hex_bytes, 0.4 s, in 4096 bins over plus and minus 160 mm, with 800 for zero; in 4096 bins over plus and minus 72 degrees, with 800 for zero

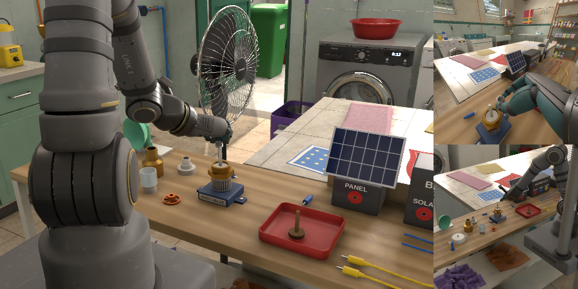R -4 338 829, 11 72 69, 99 0 -16, 3, tips 13 29 104, 13 53 105, 6 37 54. Base. Camera 494, -1 39 92, 100 2 0

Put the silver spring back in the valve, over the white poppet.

8D47EC90A800800800FFF800800800800800800800800800800800800
